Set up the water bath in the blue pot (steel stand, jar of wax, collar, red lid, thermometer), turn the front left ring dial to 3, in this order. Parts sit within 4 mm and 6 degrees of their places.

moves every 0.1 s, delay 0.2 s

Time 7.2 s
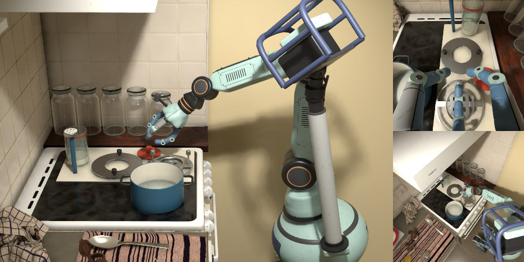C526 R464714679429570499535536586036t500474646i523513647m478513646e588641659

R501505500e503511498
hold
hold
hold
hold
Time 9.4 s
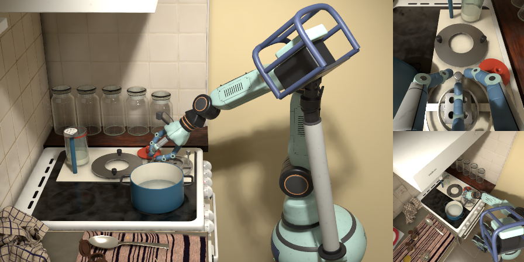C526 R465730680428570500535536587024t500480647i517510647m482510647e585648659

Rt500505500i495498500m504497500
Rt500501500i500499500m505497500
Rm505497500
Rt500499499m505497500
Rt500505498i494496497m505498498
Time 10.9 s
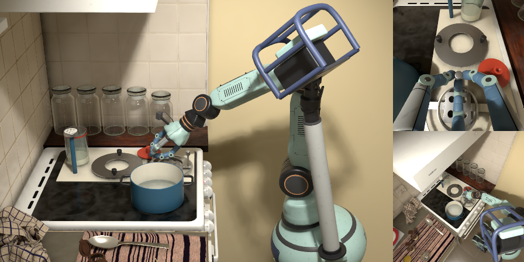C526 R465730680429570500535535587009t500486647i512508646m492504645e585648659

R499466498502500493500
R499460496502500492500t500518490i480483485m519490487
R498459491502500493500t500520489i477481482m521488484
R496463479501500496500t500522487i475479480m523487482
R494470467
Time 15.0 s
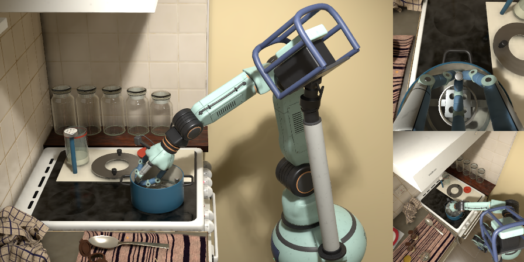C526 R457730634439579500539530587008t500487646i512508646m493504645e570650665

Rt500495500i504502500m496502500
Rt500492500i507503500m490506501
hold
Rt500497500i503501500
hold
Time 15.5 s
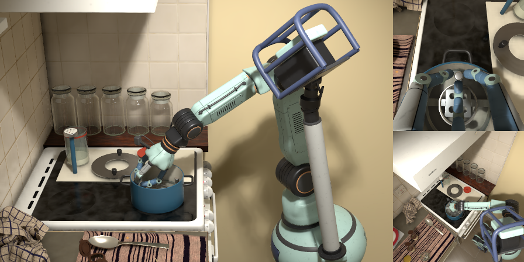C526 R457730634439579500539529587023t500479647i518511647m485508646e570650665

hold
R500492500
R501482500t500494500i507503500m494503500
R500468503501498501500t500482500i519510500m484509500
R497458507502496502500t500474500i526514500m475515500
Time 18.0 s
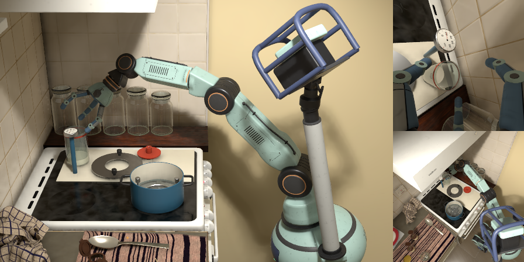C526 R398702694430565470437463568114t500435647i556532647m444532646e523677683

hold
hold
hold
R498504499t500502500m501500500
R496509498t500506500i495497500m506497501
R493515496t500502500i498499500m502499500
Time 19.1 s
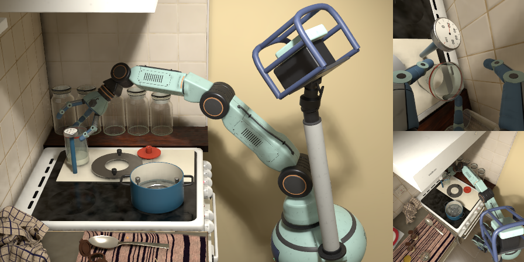C526 R393711693430564469436462567107t500439647i553531647m447531647e519682684

R498503499
hold
R500500500
Rt500507500i496497500m505497500
Rt500513500i490494500m510494500
Rm510494500
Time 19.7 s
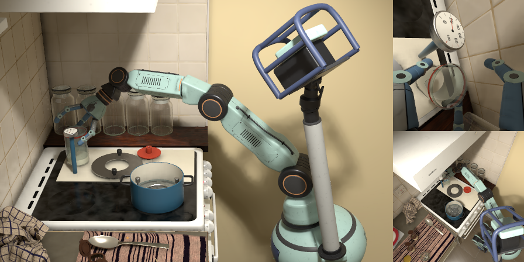C526 R392713692430564469436462567109t500437647i554531647m446531647e518683683

Ri490495500m510494500
Rt500492500i490495500m499500500
Rt500497500i496498500m506496500
Rt500505500i492495499m512492499
Rt500516498i485491496m522487496
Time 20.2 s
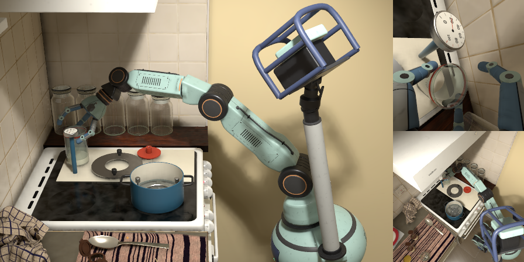C526 R392713692430564469436462567088t500446647i542524647m454527647e518683683

Rm519489496
Rt500518498i487493497m519486496
Ri494496499m516483496
Rm514481496
hold
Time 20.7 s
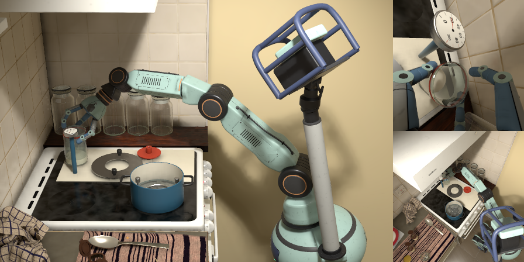C526 R392714692430564469436462567071t500447646i525515643m462528646e518683683

hold
Rm513480496
hold
R501498500
Rm513479495
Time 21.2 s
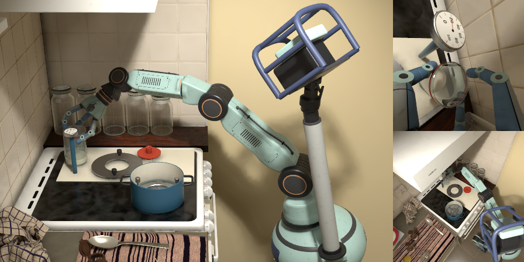C526 R392714692430564469436462567068t500447646i522513643m462528646e518683683

hold
hold
R502493500
R504485501
R509474500500501500500
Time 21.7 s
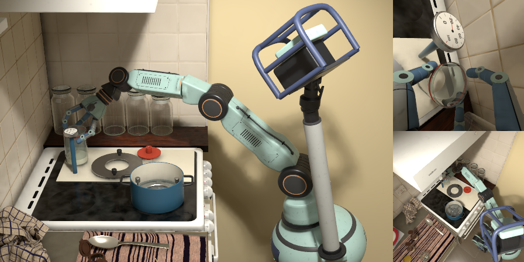C526 R392713692430564469436462567069t500447646i522513643m460527646e518683683

R515465498
R524459494500501499500
R530460490500502499500m514479495
R535467482
R539475475500502500500
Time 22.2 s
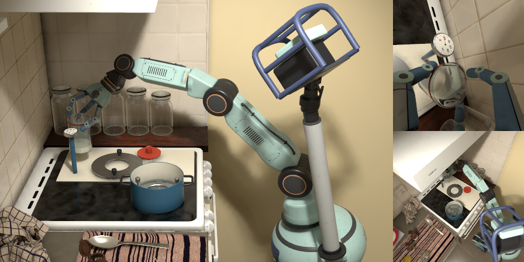C526 R398699691429564470437462568069t500447646i522513643m460526646e523677682

R540485469500503500500
R540491466500503499500
R540495464501502499500
R539497464500502499500
R539499464500502499500
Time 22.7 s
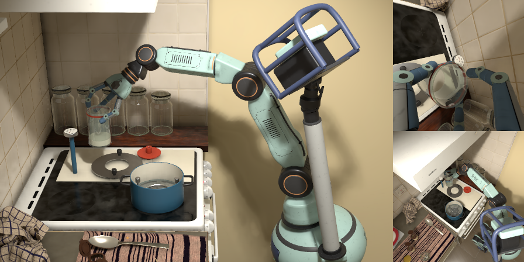C526 R419688677428564474441462571069t500447646i522513643m459526646e546658670

R539499463500502499500
R539498463500502499500
R539498463500502499500
R539499463500502499500
R538500464500502499500
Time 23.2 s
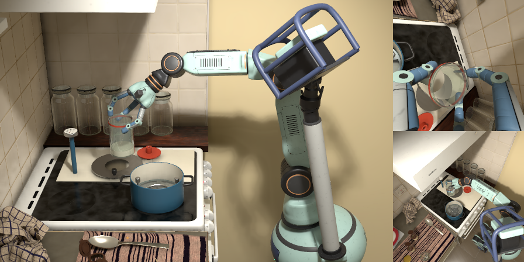C526 R440687658427564477444462573069t500447646i522513643m459526646e572650663

R537502465500502499500m514479496
R534503468499502499500
R528504474
R523506480500501499500
R515505487
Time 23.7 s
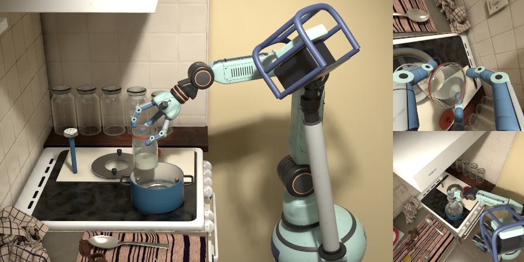C526 R460688639426564481447462576070t500447646i522513643m458525647e591648669

R509504493
R504502497
hold
Rm517480495
hold
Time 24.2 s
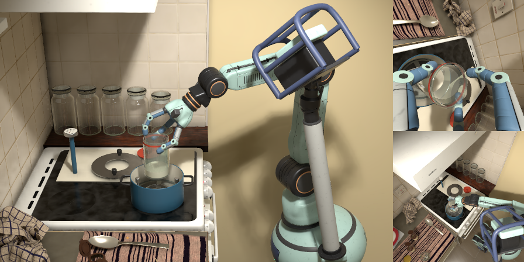C526 R467691633426565482448462576070t500447646i522513643m457525647e595649674

hold
hold
R500500500
R500501500
hold
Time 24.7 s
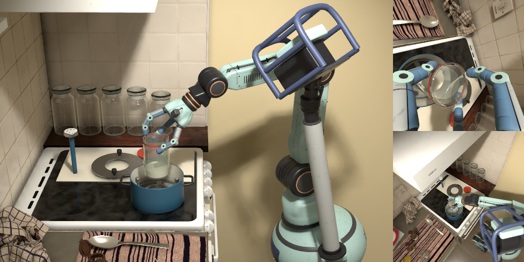C526 R467691633426565482448462576070t500447646i522513643m457525647e595649674

hold
hold
R501504501
R501510501
R500515501
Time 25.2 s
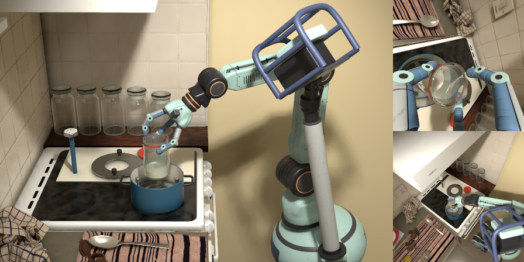C526 R467691633426565482448462576070t500447646i522513643m457525647e595649674

R500519501
R500521501
R501520501
R501519501
R501517500
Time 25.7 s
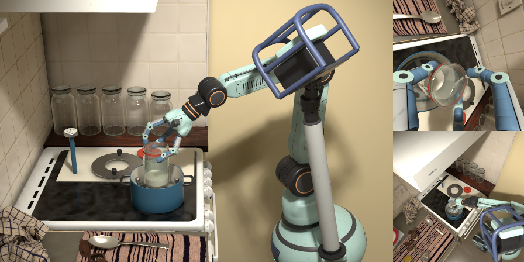C526 R467700633426565482448462576070t500447646i522513643m457525647e594649673

R500514500
R500511500
R501508500
R501505500
R500502500
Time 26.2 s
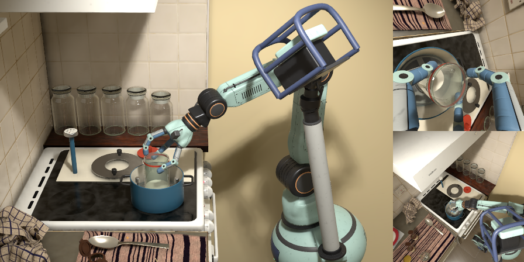C526 R467709634426565481448462576070t500447646i522513643m457525647e593649673

hold
hold
R500501499t500508500m510491499
Rt500499500m500500501
Rt500498500i502501500m498501500
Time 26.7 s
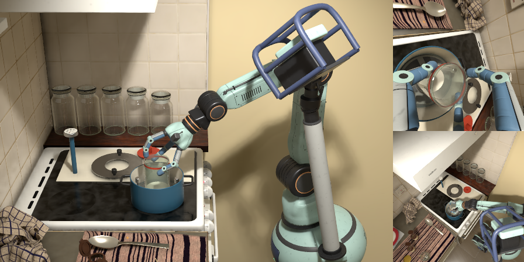C526 R467710634426565482448462576070t500447646i522513643m457525647e593649672

Rt500496500i504502500m496501500
Rt500490500i516509502m490503499
Rt500484499i529517503m484507499
Rt500491500i526516503m490505500
Rt500499500i518511501m497502500
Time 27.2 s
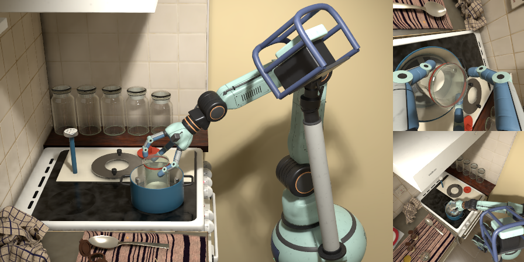C526 R467711633426565482448462576080t500441647i527515644m453528647e593649672

Rt500505500
Rt500504500
Ri502501500
hold
hold
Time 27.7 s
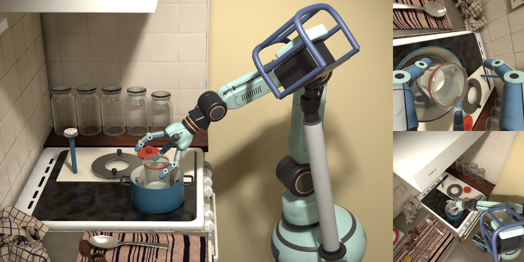C526 R467711633426565482448462576111t500436646i554531647m445532647e593649672

hold
R501492501
R503482501
R505469502
R504461505500501499500t500506500i495497500m505497500
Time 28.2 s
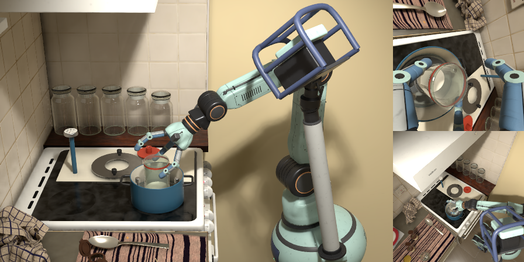C526 R467709633426565481448462576111t500436646i555532647m445532647e593649673

R495470519499501494500t500512500i490494500m510494500
R485486533498501490500i490494500m510494500
R478501540497500489500t500508500i490494500m510494500
R476512542496501488500t500504500i490494500m510494500
R476518541496501488500t500504500i490494500m510494500
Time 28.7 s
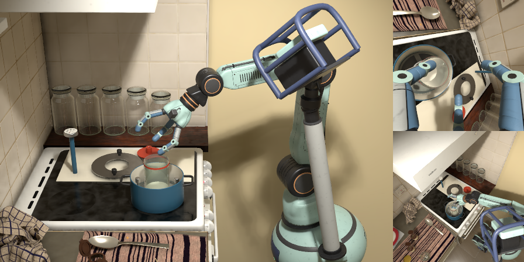C526 R466695641431570481446468577093t500446646i547527647m453527647e594649669

R476521540497501489500t500505500i490494500m510494500
R477523540497501489500t500511500i489494500m511494500
R477524540497501488500t500512500i489494500m511494500
R477525540497501488500t500512500i489494500m511494500
R478524538497501489500t500512500i495497500m505497500
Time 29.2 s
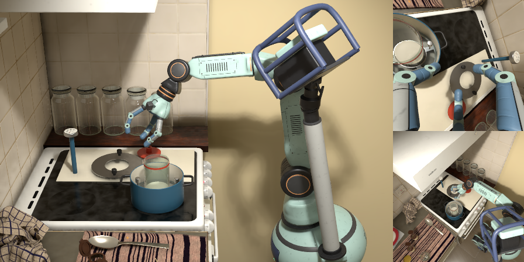C526 R454705663448582476441486579065t500454646i533519647m467519647e571650663

R478525539497501489500t500512500i495497500m505497500
R477526539497501489500t500502500i496498499m504497499
R477526539497501489500t500504498i489494496m511494496
R479525537497501489500t500502499i497498499m503498499
R481522533498501490500t500508498i494496497m506496497
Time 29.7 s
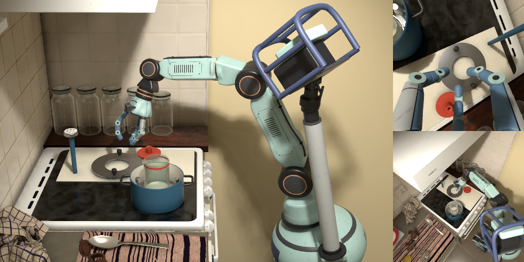C526 R442718684467590471441504581037t500472647i522513647m478513647e544660673

R484518527498501492500t500502501i505502502m496503502
R489513518499501495500i500500501m500500501
R494508511499500498500i505503502m495503502
R497503505
R499500502500500500500
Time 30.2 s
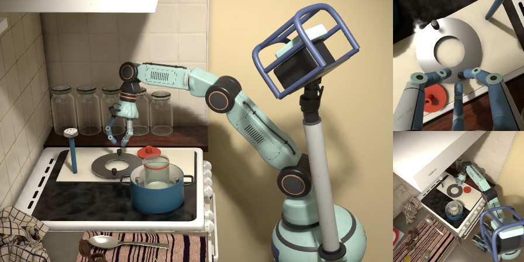C526 R433729700482593468444518581029t500476646i519510646m482511646e523678686

hold
hold
R500505499
R500510499t500505499i494497498m506496498
R499514499t500503500i498499500m502499500
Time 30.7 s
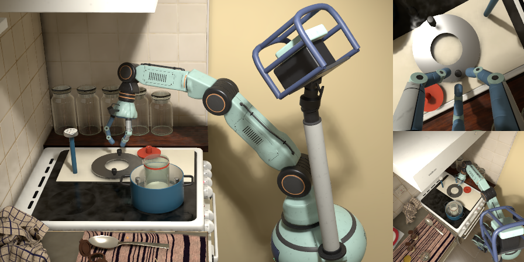C526 R432729702483593467444518581034t500475646i521512646m479512646e522680687

R499516499t500506498i491495497m509495497
R500513499500500499500t500499501i501501501m499501501
R501508499t500499501i502501501
R500504500
hold
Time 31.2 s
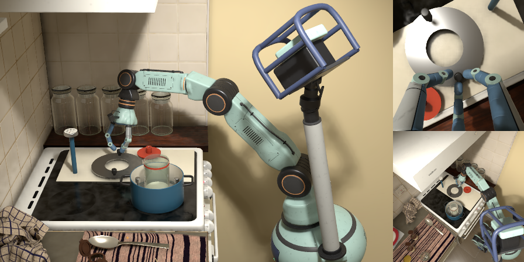C526 R432736701484593467444519581022t500480645i516509645m484509645e522680687

Rt500506500i496497500m504497500
Rt500512500i490494500m510494500
Rt500509500i492496500m508496500
Rt500506497i492496496m508496496
Rt500512492i484490489m516491489
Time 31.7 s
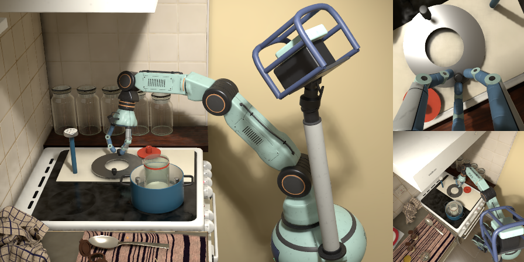C526 R432737701484593467444519581019t500483647i516509647m484509647e521680687

Rt500520487i475485481m524486481
Rt500520488
Ri475486482m523487484
hold
Ri476485482m522487485
hold
R500499500
R500494500
R501487498499500500500
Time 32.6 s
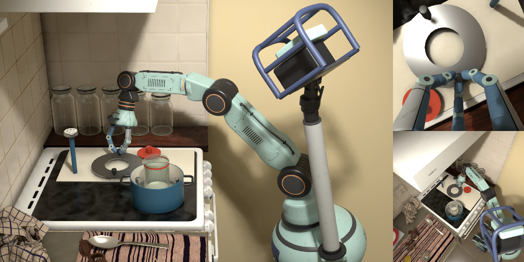C526 R432737701484593467444519581012t500486646i513507646m489507645e521680687

R505475494498500500500
R508465490497500499500
R512457486
R513456483498500499500
R516455479
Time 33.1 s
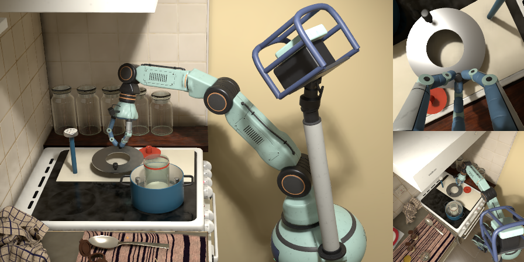C526 R434727698484593465444521581012t500486646i513507646m489507645e523678686

R517457477498499500500
R521462473497499499500
R524468469i475485481m520487485
R526476466
R529483462499500500500
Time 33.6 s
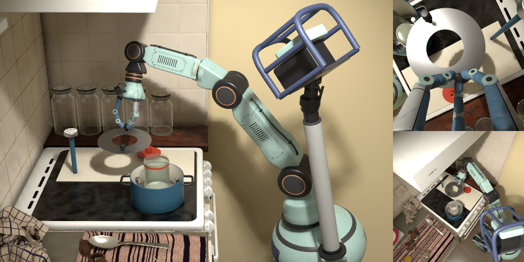C526 R443705687485592463444523580012t500486646i513507646m489507645e530670680

R531491460
R531496461
R530498462
R527499465m520487487
R523499471
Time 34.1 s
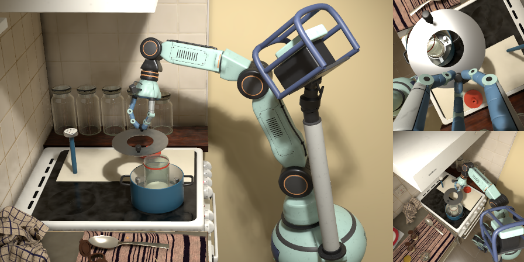C526 R459697667485592462444524580012t500486646i513507645m489506644e550656669

R517499479
R511499486
R507499491
R504499496
hold
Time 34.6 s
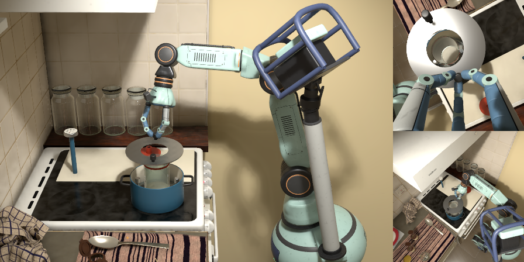C526 R470697653485592463444524580012t500486646i513507645m489506645e564651664

R500500500499500500500
Rt501521487i476484481m519487486
R500500500499500500500
R499507502498500499500
R499514503497500499500
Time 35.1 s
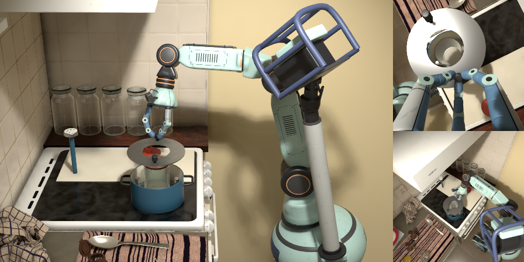C526 R471697651486591462444524579012t500486646i513507645m489506645e565651664

R499516502
R500515500
R501520499t501521487m519487487
R501525500
R501524500
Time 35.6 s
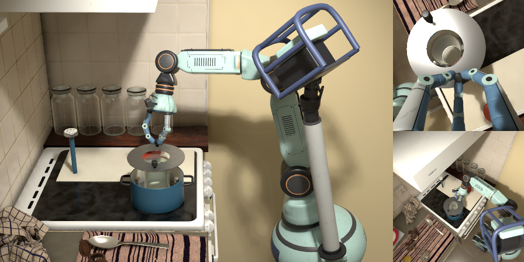C526 R470704652486591460445527579012t500486646i513506645m489506644e564651664

R500521500
R500516500
R500512500t501521487m518487488
R501508500
R501506500
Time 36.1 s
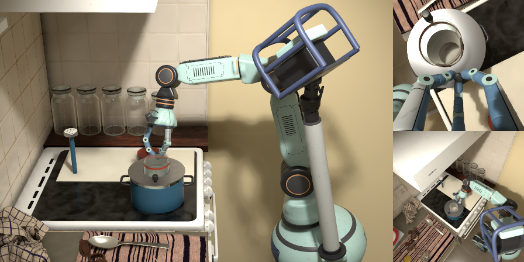C526 R471716652487591460444527579012t500486646i513506645m489506644e564651664

hold
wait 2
R500500500500500500500t501511494i487491492m509493495
Rt500501500i499500500m501500500
Rt500498500i502501500m498501500
Rt500496500i503502500m497502500
